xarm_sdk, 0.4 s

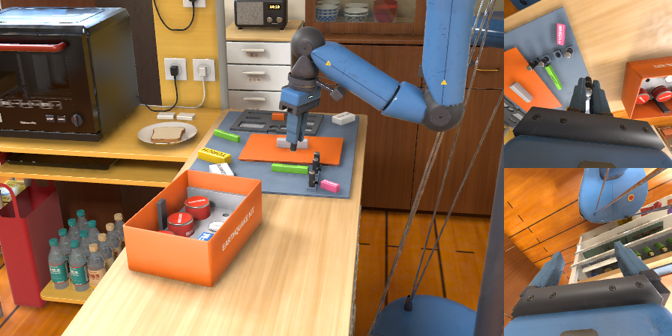R 145 -218 120, 0 0 -100, 0 100 0, 94. L 378 268 166, 13 1 -99, 25 97 4, 13. Base. Camera -119 1525 707, 40 -82 -42, -90 -43 -3
right.set_servo_cartesian([144.6, -217.9, 120.1, -179.8, 0.1, -180.0])
right.set_gripper_position(850)
left.set_servo_cartesian([378.1, 267.7, 166.2, 177.7, 7.3, 165.2])
left.set_gripper_position(119)
base.move(0.0, 0.0, 0.0)

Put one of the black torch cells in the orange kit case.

right.set_servo_cartesian([145.0, -217.6, 120.2, -179.7, 0.0, -180.0])
left.set_servo_cartesian([411.1, 396.6, 167.0, 175.5, 5.8, 167.5])
left.set_gripper_position(59)
base.move(0.1, 0.1, 0.0)
